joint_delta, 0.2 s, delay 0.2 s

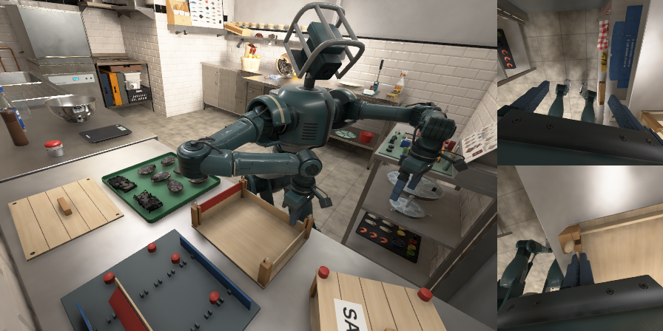R joints 70 75 -74 137 -96 91 47, 308 -270 45, 0 0 -100, 24 -97 0, 3. L joints 99 19 -86 89 -82 97 -109, 463 36 153, 0 0 -100, 0 -100 0, 110. Torso joints 382. Base. Camera 636 -716 543, -69 52 -51, 56 82 8

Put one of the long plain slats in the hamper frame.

R495500498496499496496511 B500500500
